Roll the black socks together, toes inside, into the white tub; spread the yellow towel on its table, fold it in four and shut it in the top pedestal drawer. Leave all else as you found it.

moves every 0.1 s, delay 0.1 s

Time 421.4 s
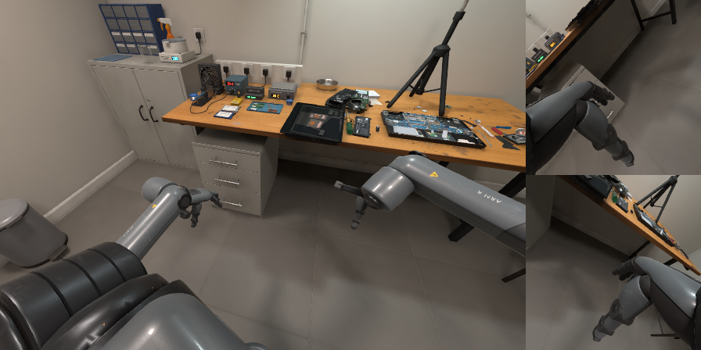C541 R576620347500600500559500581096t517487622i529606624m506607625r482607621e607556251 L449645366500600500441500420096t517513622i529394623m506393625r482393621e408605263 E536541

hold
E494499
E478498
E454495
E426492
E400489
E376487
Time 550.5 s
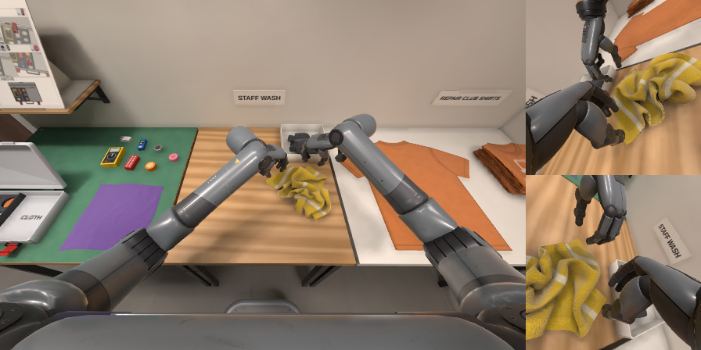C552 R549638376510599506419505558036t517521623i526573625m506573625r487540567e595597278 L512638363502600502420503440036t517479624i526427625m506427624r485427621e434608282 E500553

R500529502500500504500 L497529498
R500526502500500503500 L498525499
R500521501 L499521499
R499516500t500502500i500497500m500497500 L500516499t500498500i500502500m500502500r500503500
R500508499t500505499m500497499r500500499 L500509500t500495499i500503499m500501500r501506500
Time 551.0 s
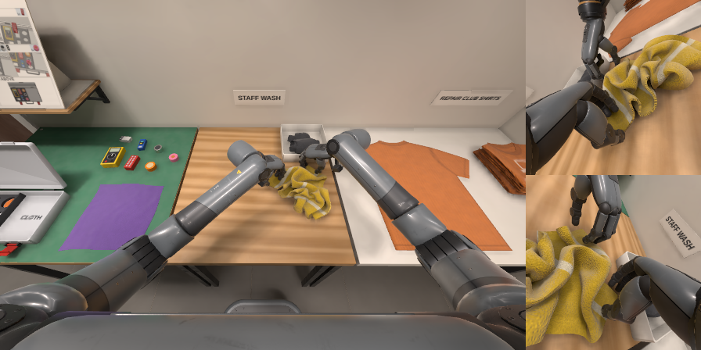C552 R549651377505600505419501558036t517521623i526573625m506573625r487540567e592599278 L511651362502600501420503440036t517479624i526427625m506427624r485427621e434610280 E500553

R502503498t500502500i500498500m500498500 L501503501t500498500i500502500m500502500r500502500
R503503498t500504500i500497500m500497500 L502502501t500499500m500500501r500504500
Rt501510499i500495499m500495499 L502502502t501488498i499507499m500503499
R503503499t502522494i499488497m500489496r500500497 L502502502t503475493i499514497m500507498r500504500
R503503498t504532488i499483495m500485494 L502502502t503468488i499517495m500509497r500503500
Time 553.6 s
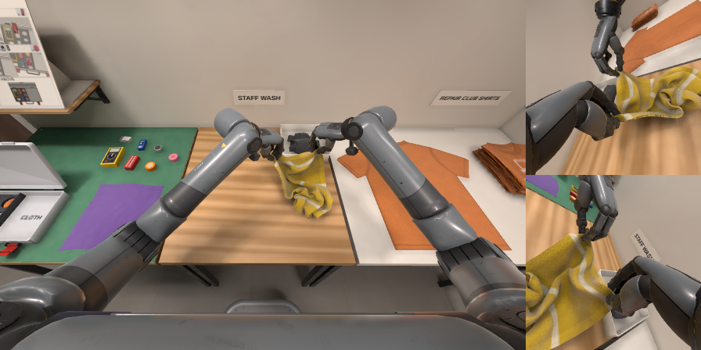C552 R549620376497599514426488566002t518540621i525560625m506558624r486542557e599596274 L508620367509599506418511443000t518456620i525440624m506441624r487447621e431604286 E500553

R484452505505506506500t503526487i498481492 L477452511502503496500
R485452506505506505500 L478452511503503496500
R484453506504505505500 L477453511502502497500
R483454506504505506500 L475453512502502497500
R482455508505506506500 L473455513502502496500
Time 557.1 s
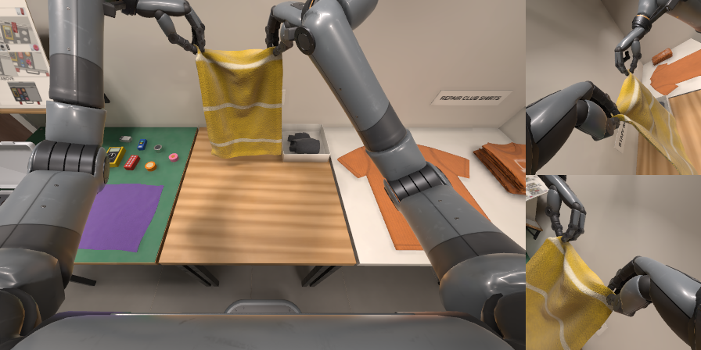C552 R509549393478588542458452577002t517541621i525560625m506558625r486542557e575579305 L458549394531594516416534458000t518456620i525440625m506441624r487447621e417565308 E500553

hold
R501500499
hold
hold
R499499500
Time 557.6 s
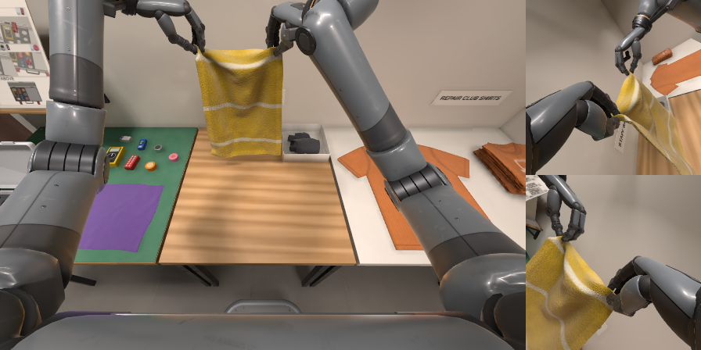C552 R509549393478588542458452577002t517541621i525560625m506558625r486542557e576579305 L458549394531594516416534458000t518456620i525440625m506441624r487447621e417565308 E500553

hold
hold
hold
hold
hold
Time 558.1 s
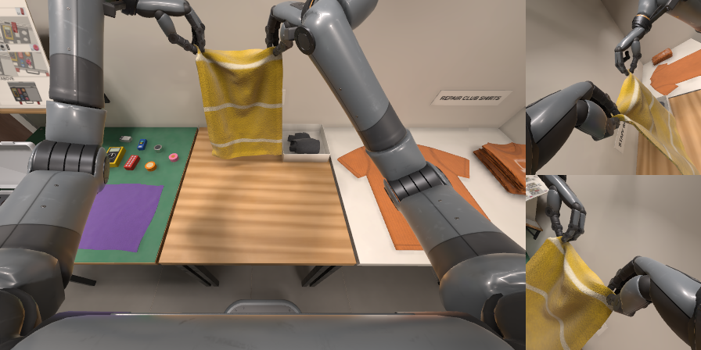C552 R509549393478588542458452577002t517541621i525560625m506558625r486542557e575578305 L458549394531594516416534458000t518456620i525440625m506441624r487447621e417565308 E500553

hold
hold
hold
hold
hold
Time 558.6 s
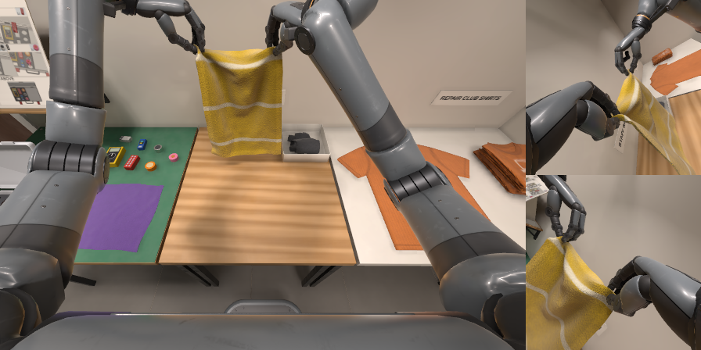C552 R509549393478588542458452577002t517541621i525560625m506558625r486542557e575578305 L458549394531594516416534458000t518456620i525440625m506441624r487447621e417565308 E500553

hold
hold
hold
hold
hold
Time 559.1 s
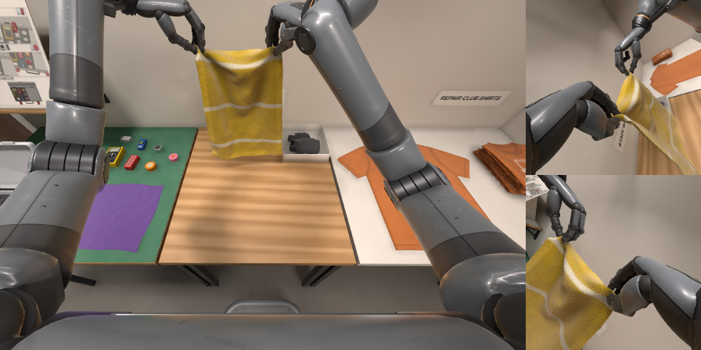C552 R509549393478588542458452577002t517541621i525560625m506558625r486542557e575578305 L458549394531594516416534458000t518456620i525440625m506441624r487447621e417565308 E500553

hold
hold
hold
hold
hold
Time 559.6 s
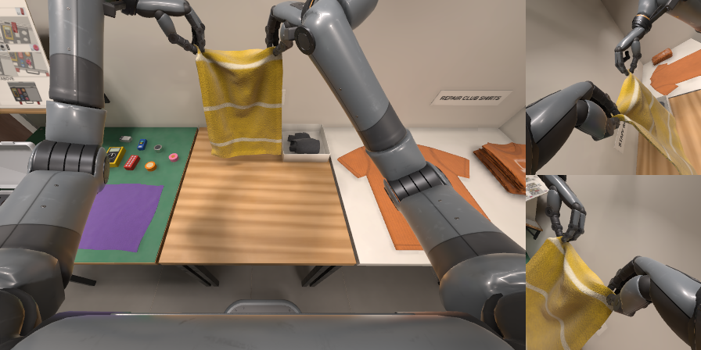C552 R509549393478588542458452577002t517541621i525560625m506558625r486542557e575578305 L458549394531594516416534458000t518456620i525440625m506441624r487447621e417565308 E500553

Re505497500
Re514490500
Re521484499
Re523481499
R500500501e520481499 L499501501
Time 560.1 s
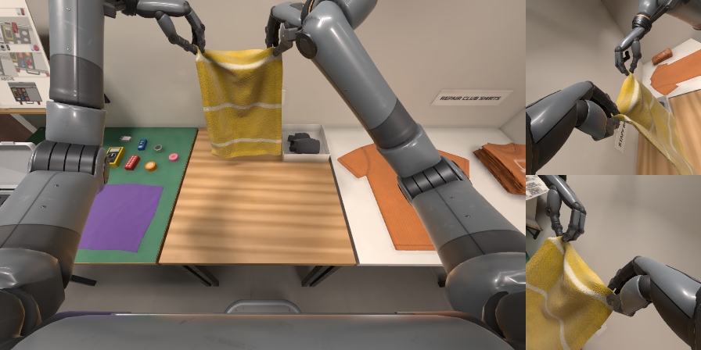C552 R509549393478588542458452577002t517541621i525560625m506558625r486542557e581575305 L458549394531594515416534457000t518456620i525440625m506441624r487447621e417565308 E500553

R498507510e508489501 L495507510
R494516519e496499502 L488516519
R493532514 L488531514
R495543502 L492543502
R498546485501501501500 L496546486501500502500
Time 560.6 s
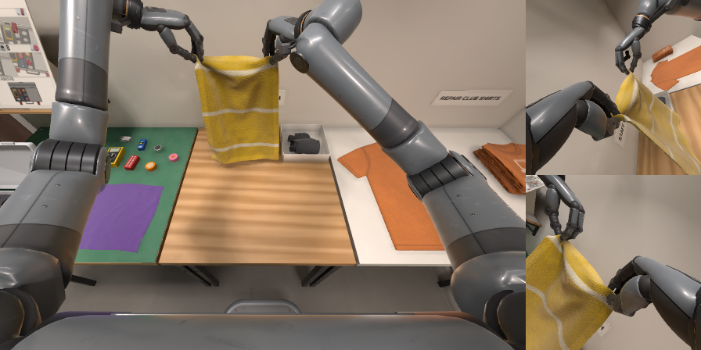C552 R507560398478588542457453577002t517541621i525560625m506558625r486542557e584572304 L454559399531594515416534457000t518456620i525440625m506441624r487447621e418565308 E500553

R500541472502502501500 L500541473503500503500
R501538465502502501500 L501537466503499504500
R500537463502502501500 L500536465503499504500
R500537464502502501500 L500536465503500504500
R500537465501502501500 L501536466502500504500
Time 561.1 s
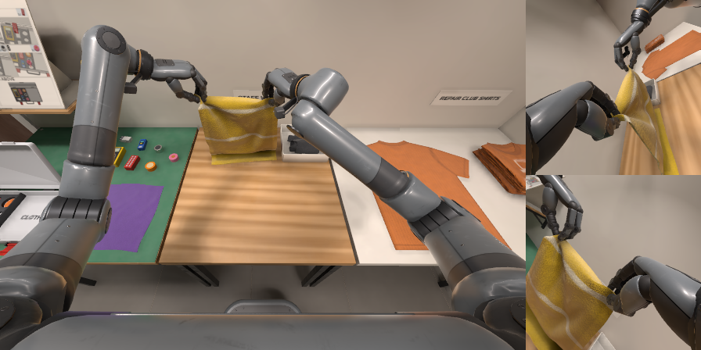C552 R507582383477586546461449577002t516541621i525560625m506558625r486542557e589590291 L453581384525595521415531458000t518456620i525440625m506441624r487447621e411587294 E500553

R500537465501502501500 L501536466502499504500e495531462
R500537464502502500500 L501536465503499504500e497529460
R500536464502502500500 L501536465503500504500i498520492
R500536464501502501500 L501536465503500504500
R500537464501502501500e502517455 L500536466503499505500t503478489
